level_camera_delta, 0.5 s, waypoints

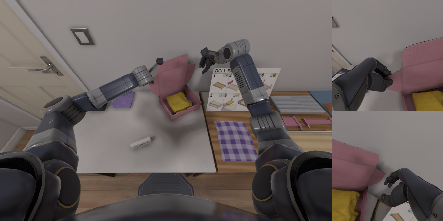R 212 414 568, -14 98 16, -4 -17 99, 26, tips 15 26 125, 24 67 125, 6 67 126, -10 41 66, -21 39 60. L -89 480 534, 32 90 31, 60 6 -80, 0, tips 15 -40 124, 24 -52 126, 3 -53 125, -10 -43 56, -22 -42 50. Base. Head 0 56. Camera 1487, 0 83 56, 100 0 0

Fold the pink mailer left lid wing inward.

R498499475497504505501t500500500i500500500m500500500r500500500l500500500 L496501500500521500500t503483493i498507497m502512493r500500500l500500500 B500500500
